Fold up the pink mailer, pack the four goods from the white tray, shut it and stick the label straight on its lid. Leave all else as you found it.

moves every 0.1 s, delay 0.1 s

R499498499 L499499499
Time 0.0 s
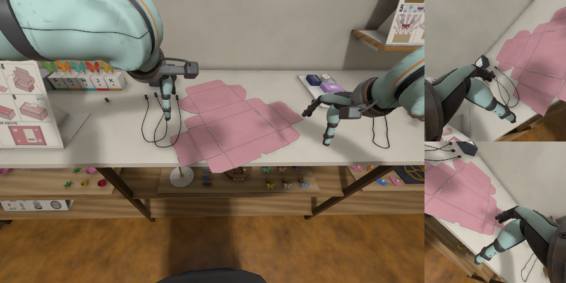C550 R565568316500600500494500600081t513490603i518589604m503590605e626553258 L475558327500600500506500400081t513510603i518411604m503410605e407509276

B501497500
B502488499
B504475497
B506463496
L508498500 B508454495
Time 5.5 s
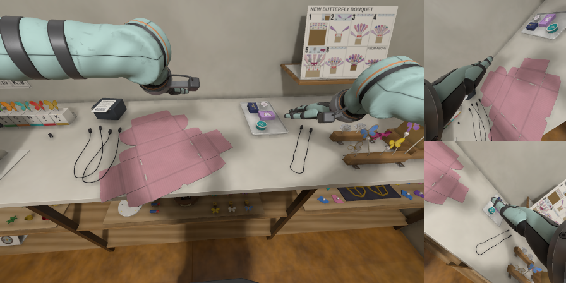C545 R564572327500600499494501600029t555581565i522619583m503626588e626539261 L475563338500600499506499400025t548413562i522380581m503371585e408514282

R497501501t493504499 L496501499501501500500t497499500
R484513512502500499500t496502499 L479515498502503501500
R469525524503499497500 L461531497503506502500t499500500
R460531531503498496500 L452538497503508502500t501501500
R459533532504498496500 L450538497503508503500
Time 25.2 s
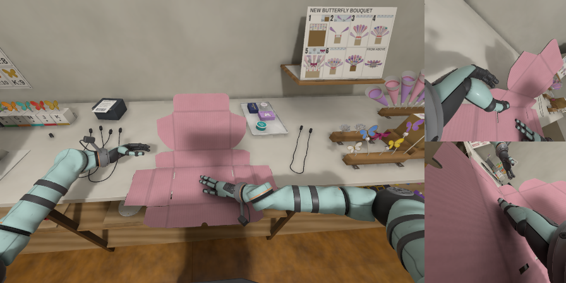C545 R506646320475595518423469555025t547587562i522620582m504629586e602586281 L438611347600508499502454411044t513489605i518432605m504433605e388598253

hold
Ri501495506 L500500500501501501500t500502500i500497500m500497500
Ri501495505 L499502502507507509500t500506500i500493500m500493500
L498504505514514518500t500506500i500494500
Ri502496504 L498506506518517522500
Ri501495505 L499506505518518523500
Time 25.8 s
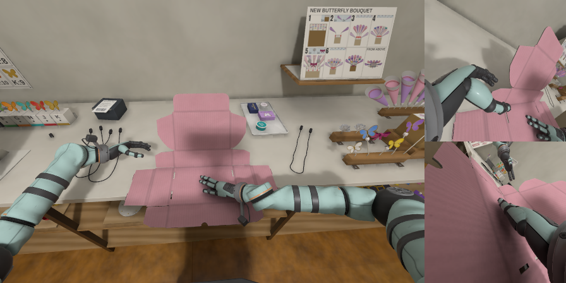C545 R506646320475595518423469555025t547587562i522620582m503629585e602586281 L437613348596526487496467406055t513494605i518427605m504427605e390597257

L499506505518518523500
Ri501495505m500480516 L499506505518517523500
L499505504518517522500
L499505504518517522500
L500506504519517523500
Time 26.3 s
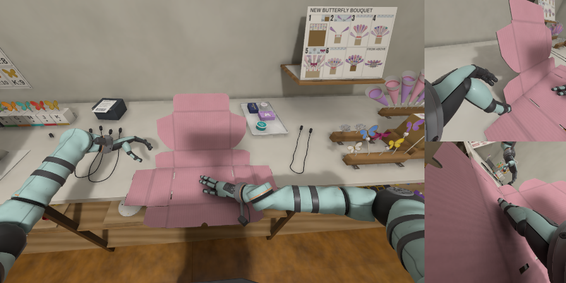C545 R506646320475595518423469555025t547587562i522620582m504629585e602586281 L436618350569569476471495404057t513495605i518426605m504426605e393592266

L500507503519517523500
L500507503518518522500
L500507503517517522500
L501507502518517523500
L504507502518516521500
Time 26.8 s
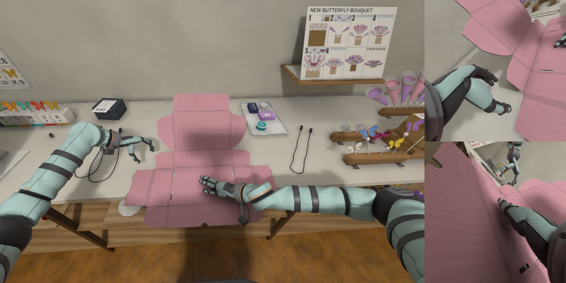C545 R506646320475595518423469555025t547587562i522620582m504629585e602586281 L434624353527596490440508420057t513495605i518426605m504426605e395591269

L518505503513510516500
L532503504507504510500
L525500503503501505500
L509499501
hold
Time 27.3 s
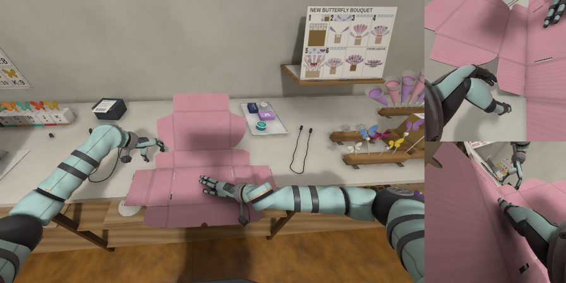C545 R506646320475595518423469555025t547587562i523620582m504629585e602586281 L443626355505600505429507430057t513495605i518426605m504426605e398593270

Ri501496505m500480517 L500499499500500499500
L500499497
L500497486501502499500
Ri501496504 L499494475501503499500
Rm500479517 L498494470501506499500
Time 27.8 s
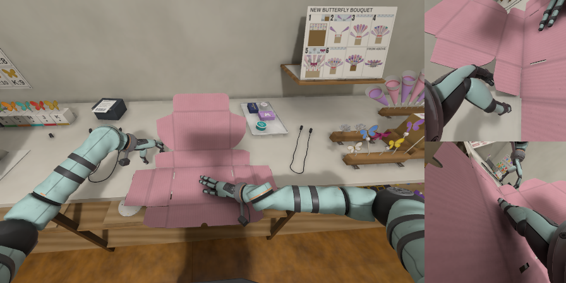C545 R506646320475595518423469555025t547587562i523621581m504630585e602586280 L443626351506600506427508432057t513495605i518426605m504426605e396593268

L498496468501510498500
Rm500479518 L503499469501512498500e490506482
Ri501495504 L508501471500513498500e495507486
Rm501479518 L514502475500514498500i500501500
L520503480500515498500
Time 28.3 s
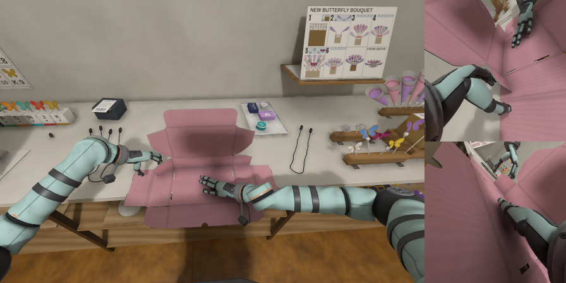C545 R506646320475595518423469555025t547587562i523620581m504629585e602586281 L445625335510599507416512447057t513495605i517426605m504426605e389596257

Ri501496504m500479517 L525503487500515498500
Ri501497503 L529502494501513498500i501500500
L530501502
Rm500479517 L529502508500501499500i500499500
L527502514500498499500
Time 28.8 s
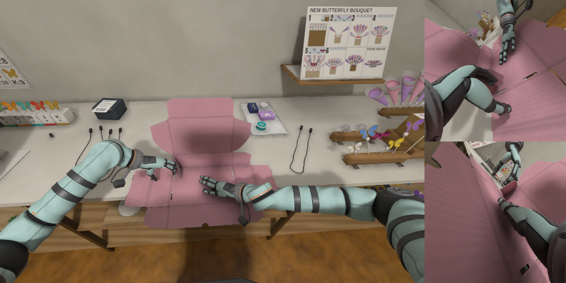C545 R506646320475595518423469555025t547587562i523620581m504629586e602586281 L459626331514599506408515465056t513495605i518427605m503426605e394598260

Ri500498503 L524504518500496499500
L520507521501494499500
Ri500497504 L516509521501493499500
Ri500496505 L509506513501495499500
R501504499496500495500m499478517 L500500502501499500500
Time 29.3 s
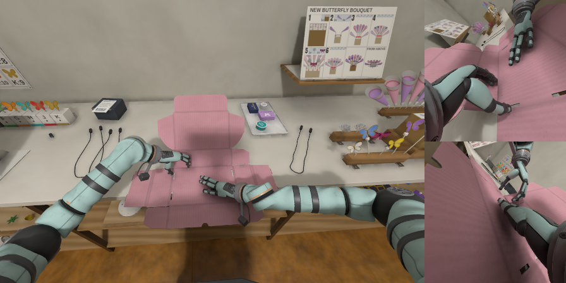C545 R506646320475595518423469555025t547587562i523620581m504629585e602586281 L470630341516598507411517457056t513495605i517426605m504427605e405601268

R501484500492501491500 L484491484500504501500m499497500
R501463501488503485500i500497503m499479516 L470482468500507501500
R500455501483504478500i500501499m499481512 L468481461501502499500e466498467
R500454502480505474500i500503496m499502499 L474484460503493495500m500501500e471506456
R500453502479506472500i500503496m500517488 L485489458505484491500e480516442
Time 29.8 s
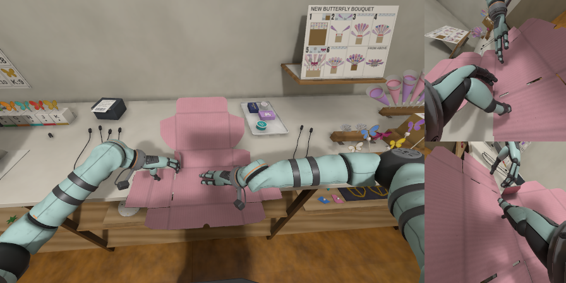C545 R507631320497600500422498562012t547587562i523618585m503607602e598567291 L459624328517598509410519460057t513495605i517426605m503425605e394599258

R501456503480504473500m500520485 L496494454508478487500
R504472506488492484500 L507497451510481484500
R507490510495479496500m500506494 L516500448513487482500
R510502513500472504500 L525502447516494481500e530525415
R511507514503470508500 L529505448517498481500e529511422
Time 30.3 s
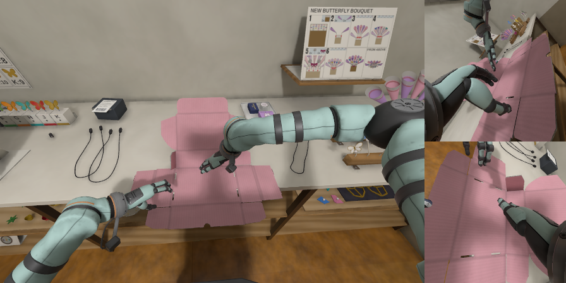C545 R510618325527595483417532546024t547587562i523620581m503628587e584544301 L462622303537586534435550443057t513495605i517426605m503426605e393613220

R510509515504468509500 L530514457513499485500e523502441
R508508514504470508500 L528521469508500491500e517499464
R505505509503481505500 L518517482504500496500e508498484
R502501503 L507507492501500498500e501498496
L502501497
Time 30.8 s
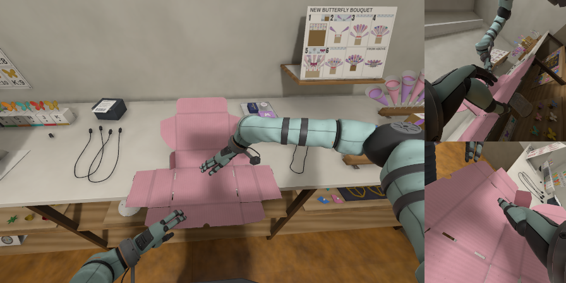C545 R514622332519598500402519505025t547587562i523620581m503628586e589555299 L475629287552571548448571452057t513495605i517426605m503426605e404615193

R500499499
R500499499500500500500
L500499499
hold
Rt511493502i499499501m500499500
Rt524469514i497496504m500496502
Rt518439528i496492507m500492503
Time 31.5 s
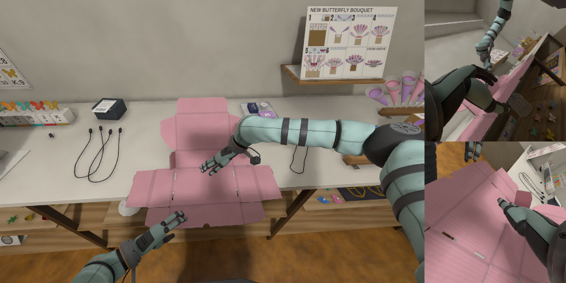C545 R514622332519598500402519505025t549586563i523620581m503628586e589555299 L475629287552570548448571452057t513495605i517426605m503426605e404615192

Rt490417532i496491507m500488503
Rt451413517m500489502
Rt447436501
Rm500496500
Rt483485491
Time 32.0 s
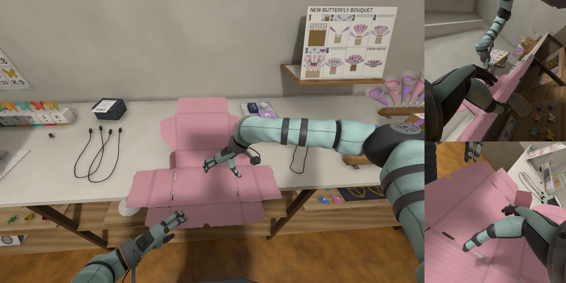C545 R514622332519598500402519505081t530484598i518610589m503613591e589555299 L475629287552571548448571452057t513495605i517426605m503426605e404615193

Rt495494495
R501501499t495498497m500499500 L502500499
R502514498500499503500t499499498 L508509500
R502528498500499505500 L515517502
R502530499 L517514507
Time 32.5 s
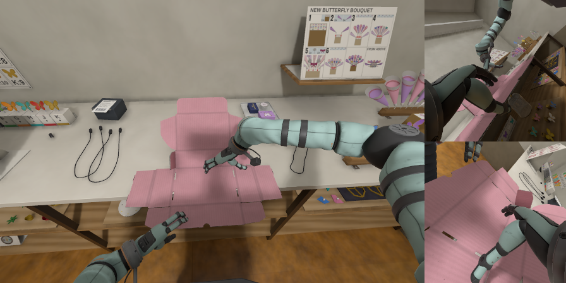C545 R514624332517599500402517504081t512469589i518610590m503611591e590558298 L476631287552570548448571452057t513495605i517426605m503426605e405616193

R501525499500500501500 L514508511500499500500
R500518499 L510503512
R500511499 L507499510
R501510498 L504498507
R500508499m500499503 L502494505
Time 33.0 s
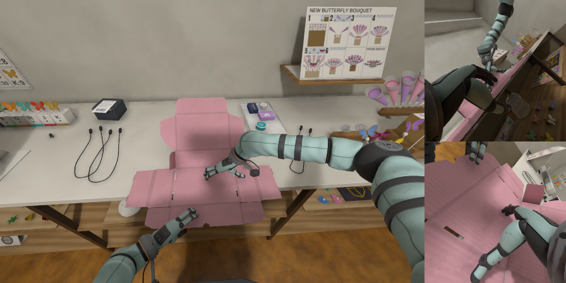C545 R514636332512599500401512504081t513469589i518610589m503612588e590566297 L483636293552570548448571452057t513495605i517426605m503426605e411621199

Rm501498504 L501482506498501503500
Rm500498505 L501469509494502506500
L501466515490501510500e527513526
Rm500495506 L502470520487500513500e523513545
Ri501499502m502494507 L503475525484499516500t498494500e516509564
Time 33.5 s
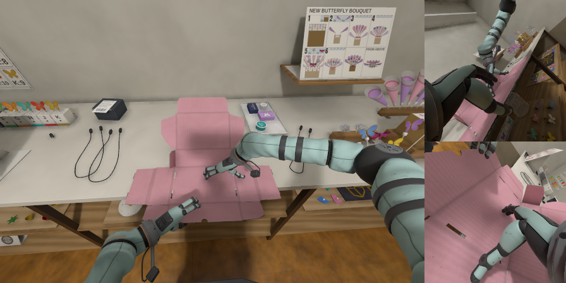C545 R514636333510600500401510504081t513469588i517611589m502614588e590567297 L485626297546578541441562448062t515501604i517426605m503426605e421625205

Rm502493507 L503482529482497519500t497492500e512502577
Ri501498502m503492507 L501489530482493519500t497491500e503492578
L500496529482490518500t496491500e501486572
Rm503491507 L499501527481489517500e501480567
Rm503490508 L498504526481488516500t496492501e506477559
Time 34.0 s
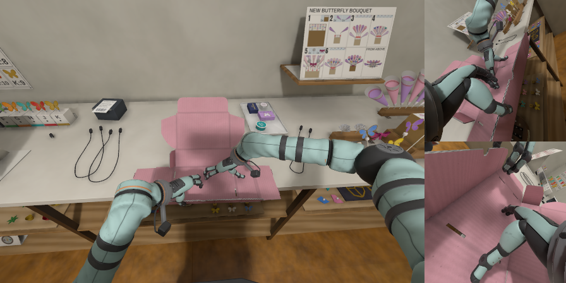C545 R514636333509600501401509505081t513469588i518610590m502614589e590567297 L485620310515598515434521428059t514497604i517426605m503426605e426624241

Rm503489508 L497507526480488515500e511476551
L497510525480489514500e508473546
Rm503488507 L496515524482490512500t496493500e508476537
Rm504487507 L496518522484492510500e506478530
Ri500498500 L497516516487495508500t496494500e501480524
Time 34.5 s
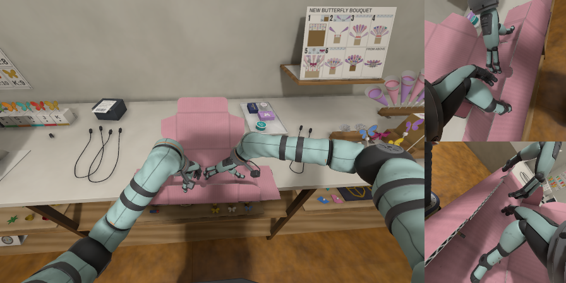C545 R513636333509600501401509505081t513469588i518610590m502614589e590567296 L483625322489597479452476416056t513495605i517426605m503426605e430612267

Rm504486508 L497512510491498506500e501485517
Rm504486508 L497510506493500504500t495492500
Rm504485508 L498509503494501502500t494489500
Ri500501500 L497508502497501501500t495491500i500501500m500501500
Rm505484508 Lt497488501i500504501m500502500
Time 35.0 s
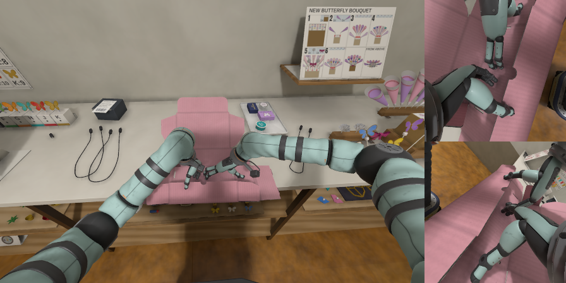C545 R513636333509600501401509505081t513469588i518609590m502614589e590567297 L483630327480590461459456420062t515502604i517427605m503427605e432604277

Lt497489501
Rm506483508 Lt497488501
R504505499499499495500t500503503i500498502m504487508
R514495503499503496500t500508507i500492506m502487509
R527484509499507497500t500511509i500489509m500485511
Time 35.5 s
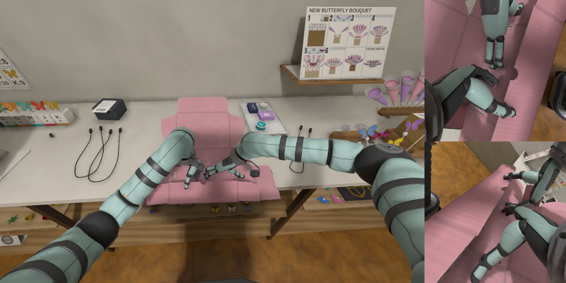C545 R514636333509600501401509505081t513469589i518610590m503613589e590567297 L483630328481590461459456420061t517504604i518431605m503429605e433604277

R539483517500511500500t500510507i500489508m498487509 L497506498
R547488521500514503500t500506505i500488508m499488508
R551492522500516504500t500504503i500487507m500488506
R551492523501517505500t500503502i500488506m500487504
R551493523502517505500t500504502i500487503m500488501
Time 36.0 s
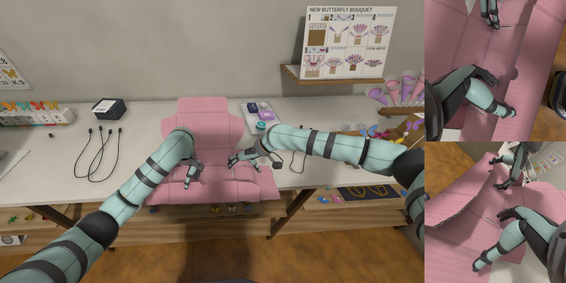C545 R535629341505600498404505527081t513481599i518593602m503592604e604562288 L482630327480590461459456420061t517504604i518432605m503429605e432604276

R547494524502516504500t500507503i500490501m500488500e516496486 Lt496487501
R528499531501517503500t500508504i500489500m500490500
R504505537500517502500t500511503i500497500m500495500 Lt496488501
R477505529500514500500t500511502i500496500m500497500
R460503517501511499500t500511501 Li500499500
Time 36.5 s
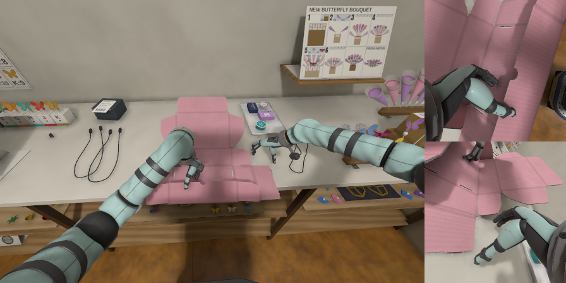C545 R554629357497600500417498556073t513490604i518576606m503576605e608563285 L482630327480590461459456420061t517504604i517432605m503429605e432604277

R470501508t500510500
R487499502t500505501i500495500m500496500 Lt496489501
Rt500498500i500499500m500499500
Rt500500499 Li500498500
R499499500t500512500i500493500m500497500 Lm500498500
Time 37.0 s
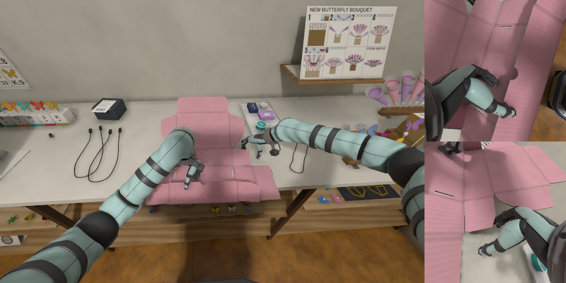C545 R543630361498600501423498564057t513502606i518572605m504573605e601563290 L482630327480590461459456420061t517504604i517432605m503430605e432604276

Rt501525498i499485499m500492499
R499496493501500501500t500499500i500503500m500502500
R500491480502500502500t500492499m500504500
R500488471503498503500e522486484 Lt496488501i500499501m500499501
R501488468503496503500m500502500e522487482
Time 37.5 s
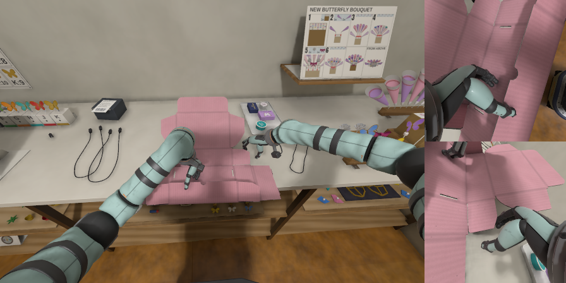C545 R544628357496600503423495564049t513510605i517570606m504572605e605561288 L482630327480590460459456420061t517504604i518432605m503429604e432604276

R500492467502493503500i501501500e519493483
R498496467501489502500
R494499468500486502500
R488502470500485502500 Lt496489501
R481503475500484502500 Li500498500
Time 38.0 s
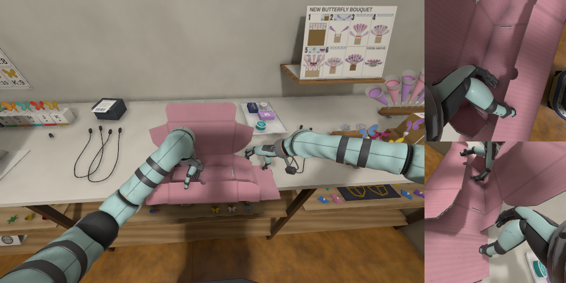C545 R543624340490599506415489551057t513505604i517575605m504574605e615557279 L482630327480590461459456420061t517504604i518432605m503430605e432604276

R474503483500483502500i501499500 Lt496490501m500498500
R468502492500487502500
R466502500500494502500
R467502508501499501500 Lt496489501
R469502514501503501500
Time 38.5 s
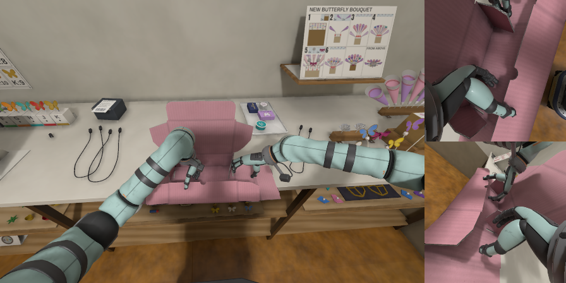C545 R529626333485599504406485529056t513505604i518574605m503574605e610563283 L482630327480590461459456420061t517504604i518432605m503429605e432604277

R473505518500506501500i499500500m500501500e477504518
R478509522500507501500
R485508518501506501500 Li500499500
R493504509
R506496494501499500500m500502500
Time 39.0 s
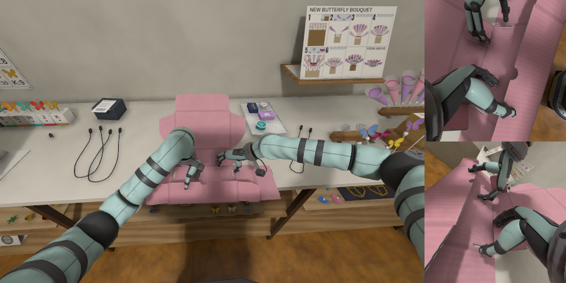C545 R516630342484599506409483537056t513505604i517574605m504573605e599567291 L482630327480590461459456420061t517504604i518432605m503429604e433604276

R522487478500494498500
R531479474499492498500
R534472482499494498500
R526466496499496498500m500499500
R512460509499496497500
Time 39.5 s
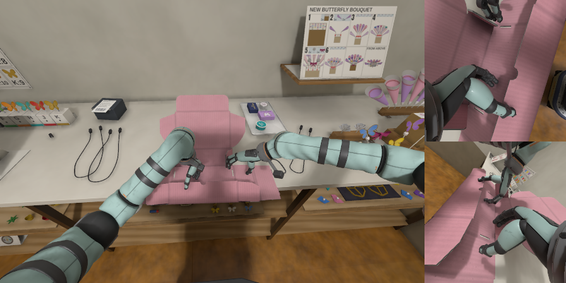C545 R528622334486599505406485530057t513505604i517574605m504575605e610560283 L482630327480590461459456420061t517504604i518432605m503429604e432604277

R494463521498494494500 Lt496488501m500499501
R477472530497490490500
R474482526497490489500e459489532
R484490514499494493500e475491518
R494496504
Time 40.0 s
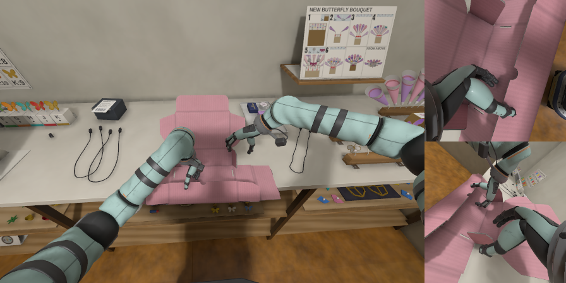C545 R525607345498600500401498517057t513505604i517574605m504574605e600553293 L482630327480590461459456420061t517504604i518432605m503430604e432604276

Lt496490501i500498501
Lm500498501
hold
Lt496491501i500497500
hold
hold
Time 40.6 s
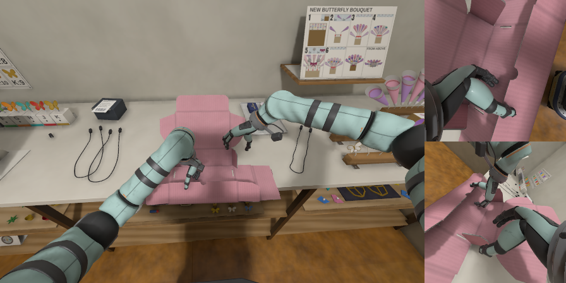C545 R524606346500600500401500515057t513505604i517574605m504574605e598552294 L482630327480590461459456420061t517504604i518432605m503430605e432604276

R498499500
hold
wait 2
R500512501t500505500i500496500m500495500
R501525502499500499500
R500528501t500505500i500496500m500495500 Lt496490501
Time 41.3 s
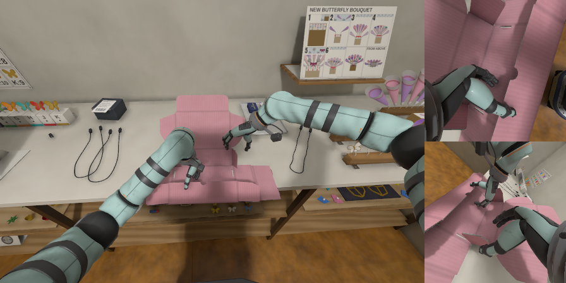C545 R524608346500600500401500515055t513506604i517573605m504573605e598553294 L482630327480590461459456420061t517504604i518432605m503430605e432604276

R499524500t500505500i500496500m500495500
R499514500t500505500i500495500m500495500
Ri500495500m500495500
Rt499504500i500495500m500495500
Rt499504500i500495500m500495500
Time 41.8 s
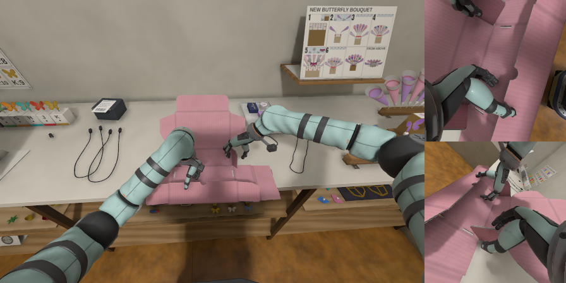C545 R524618346500600499401500515040t513513604i517566606m504565605e596559294 L482630327480590461459456420061t517504604i518432605m503430605e432604276

Rt500504500i500495500m500495500
Rt500504500i500494500m500495500
Rt500504500i500494500m500495500
Rt500504500i500494500m500495500
Rt500504500i500494500m500495500
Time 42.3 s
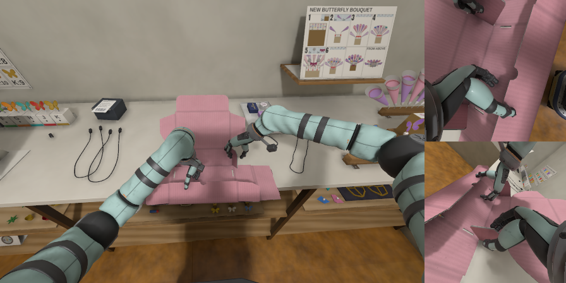C545 R524618346500600500401500515026t513518604i517558606m504557605e596559294 L482630327480590461459456420061t517504604i518432605m503430605e432604276

Rt500504500i500494500m500495500
Rt500505500i500494500m500495500
Rt500505500i500494500m500495500
Rt500505500i500494500m500495500
Rt500505500i500493500m500495500
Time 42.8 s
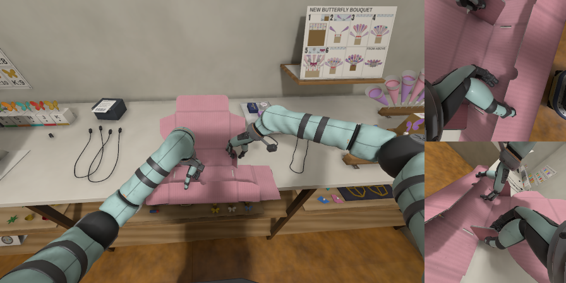C545 R524618346500600500401500515012t513525605i517549606m504550605e596559294 L482630327480590461459456420061t517504604i518432605m503430605e432604276

Rt500505500m500495500
R498499498t500505500m500495500
R495501492t500506498i500495498m500498498
R492504485t502518493i499488495m500494496
R491507482500501500500t504529485i498481490m500490494
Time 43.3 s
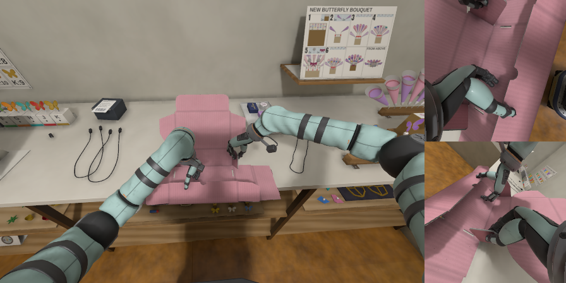C545 R523618345500600500401500516001t513529605i517542605m504545606e597559294 L482630327480590461459456420061t517504604i518432605m503430605e432604276

R491509482500504500500t505531483i498479488m501489494
R491511485500511500500t505531483i498478487
R491511488500515500500e501493500
R494506493499510500500m498491496
R497502497i497478487
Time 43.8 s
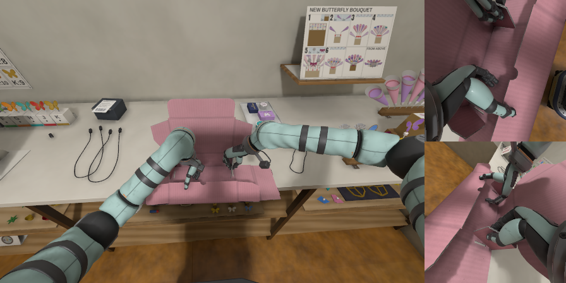C545 R519623337501600501404500529000t513532604i518541605m507542603e599557293 L482630327480590461459456420061t517504604i518432605m503430605e432604276

hold
hold
hold
R498503498
R498506498
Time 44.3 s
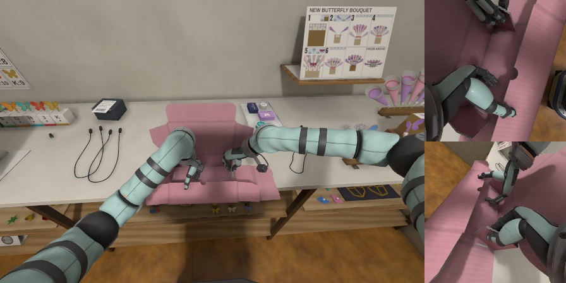C545 R519624336500600500405500532000t513532604i518541605m507542604e599557293 L482630327480590461459456420061t517504604i518432605m503430605e432604276

R499507499
R499507500t506531482
R499509500 Lt496490501i500499501
R499510500 Lt496489501
Rt504531483
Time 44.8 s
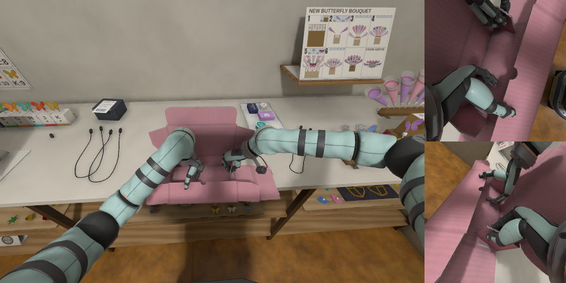C545 R518626336500600500405500532000t513532604i518541605m507542603e598558294 L482630328480590461459456420061t517504604i518431605m503429605e433604277

Li500499500
Lt496490501
hold
L497505499499501500500
L494498497502503499500
L492490494507506496500
L495484486516508490500t495493500i500495500m500497500
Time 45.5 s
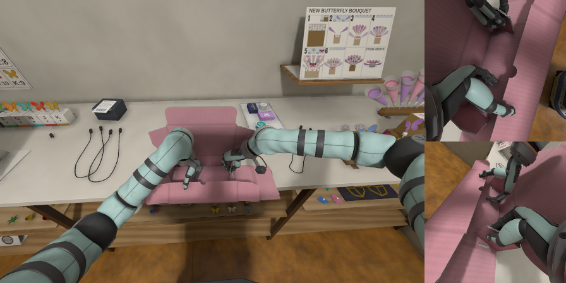C545 R518626336500600500405500532000t513532604i518541605m507542603e598558294 L481629327480591464457459420058t517500604i518431605m503428605e431604276

L499481477523510485500t495495500m500498500
R501508499 L500484476520510487500t496496500
R501507499 L500492487510506493500
hold
R501508500
